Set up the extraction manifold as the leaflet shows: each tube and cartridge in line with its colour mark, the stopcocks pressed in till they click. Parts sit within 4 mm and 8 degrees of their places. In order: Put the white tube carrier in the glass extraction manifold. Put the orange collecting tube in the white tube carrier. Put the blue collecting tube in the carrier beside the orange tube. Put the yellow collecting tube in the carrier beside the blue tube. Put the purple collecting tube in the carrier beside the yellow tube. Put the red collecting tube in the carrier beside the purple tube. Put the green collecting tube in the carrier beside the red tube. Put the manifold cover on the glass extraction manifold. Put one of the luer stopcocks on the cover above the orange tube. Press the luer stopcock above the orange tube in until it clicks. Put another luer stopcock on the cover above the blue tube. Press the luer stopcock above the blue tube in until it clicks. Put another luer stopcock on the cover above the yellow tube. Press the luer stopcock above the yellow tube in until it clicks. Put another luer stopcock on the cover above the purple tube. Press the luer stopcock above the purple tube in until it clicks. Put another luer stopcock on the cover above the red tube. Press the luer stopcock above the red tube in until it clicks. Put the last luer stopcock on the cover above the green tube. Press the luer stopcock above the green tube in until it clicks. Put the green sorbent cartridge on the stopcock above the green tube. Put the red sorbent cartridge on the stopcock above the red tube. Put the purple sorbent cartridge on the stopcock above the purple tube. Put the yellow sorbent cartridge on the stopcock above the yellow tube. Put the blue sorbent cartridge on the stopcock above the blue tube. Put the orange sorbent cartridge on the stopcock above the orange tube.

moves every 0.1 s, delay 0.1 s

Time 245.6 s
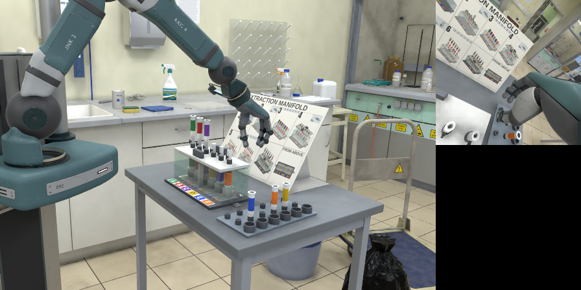C514 R533572539499600502593501537029t515525624i524569626m507569625e442469494

R535524466501509500500
R532525467500508499500
R527525469500507499500
R519522476500505499500
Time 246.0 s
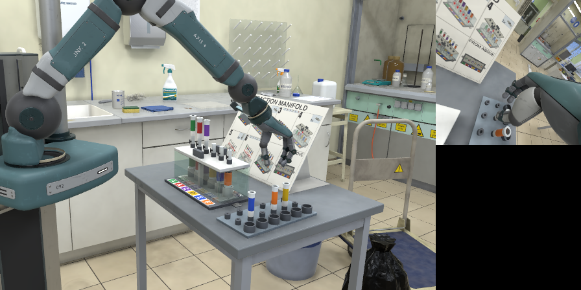C514 R547582526499600503597501525029t515525624i524569626m507569625e453476493

R512517485500504500500
R505510493500502500500
hold
R500500498
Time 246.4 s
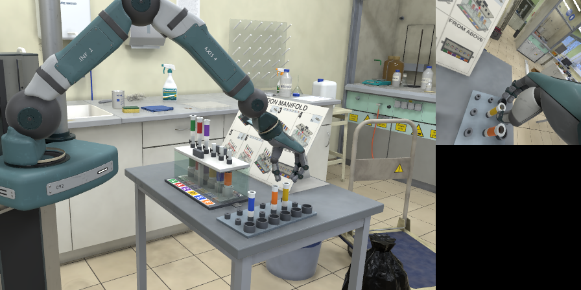C514 R553590519499600503598501519029t515525624i524569626m507569625e459481491

hold
hold
hold
R500505500t500505500i500493500m500495500
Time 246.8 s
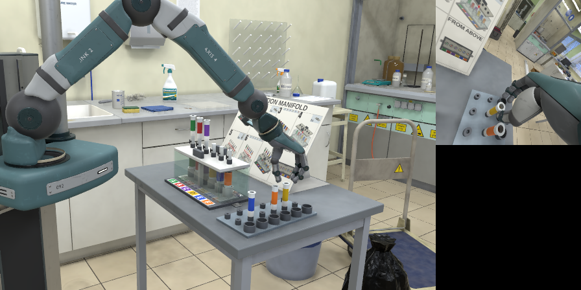C514 R553590518499600503598500519029t515525624i524569626m507569625e460481491

R500510500
R500513500i500493500m500495500
R500512500t500504500i500493500m500494500
R499508500t500504500i500493500m500495500
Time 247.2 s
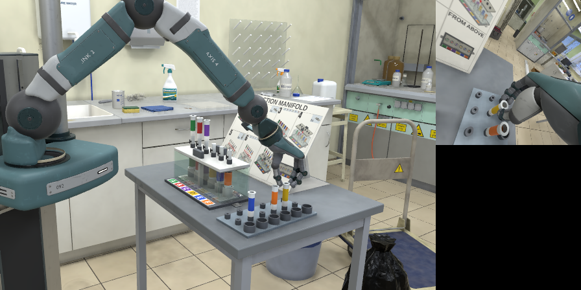C514 R553594518499600503598500519019t515530624i524562626m507564625e461483492

Rt500504500i500493499m500494500
Rt500504500i499492499m500494500
R500498500t499500500i500496500m500494500
R500491500t500503499i499498499m500499499
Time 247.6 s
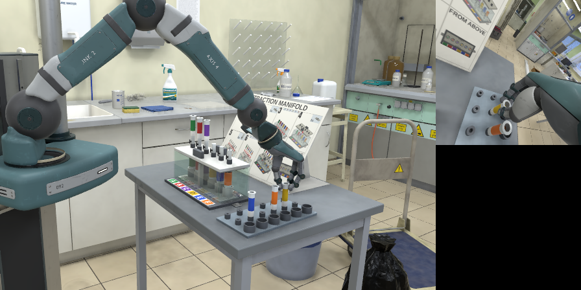C514 R553595519499600503598500519009t515532625i524555626m507557626e462484492

R500482501t501509497i499497498m499498498
R496471504500499499500t502516495i498495497m499496497
R491465510500497499500t502516495i498493497m499494497
R483463517500496499500t501514496
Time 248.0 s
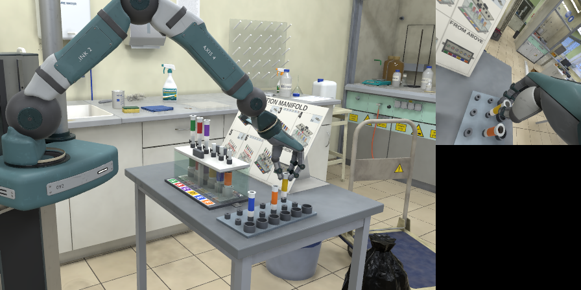C514 R552586520500600503598499520007t515534624i524555625m506557625e459480491

R476465524500494500500m500493497
R471468528500493499500
R468472530500492499500
R465475531500491499500
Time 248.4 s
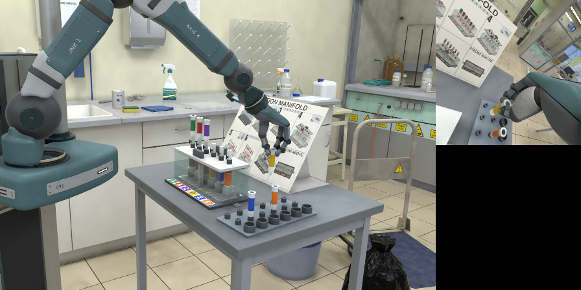C514 R542572529501600503596498529007t515535624i524555625m506557625e447472492

R463478531500491499500
R461480530500491500500
R460481529500491500500
R458481527500491499500
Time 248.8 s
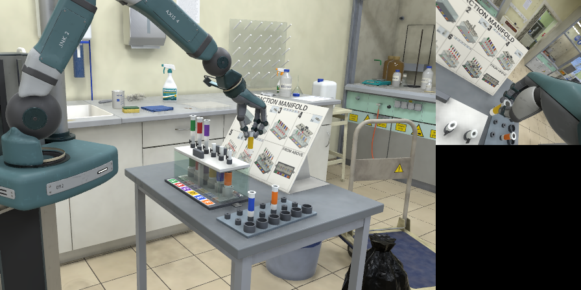C514 R527563542502600503591497541007t515535624i524555625m506557625e435466492

R457482526500491499500
R457485524500491499500
R460488521500491499500
R468496516500493499500
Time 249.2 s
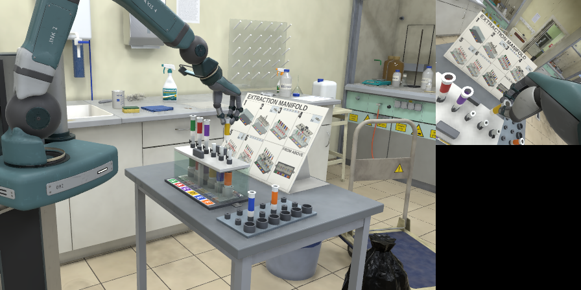C514 R510556551504600504585495553007t515535624i524555625m506557625e423461490

R478502511501496500500
R489504506
R496502503500499500500
hold
